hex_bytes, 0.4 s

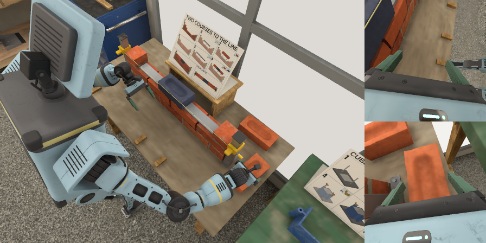R 350 1112 377, 53 74 41, 60 1 -80, 110. L -212 984 729, 51 71 -49, -70 0 -72, 110. Base. Camera 1191, 0 85 52, 100 0 0

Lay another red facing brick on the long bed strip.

75A80794F7FA7E97F2000800800800800800800000800800800
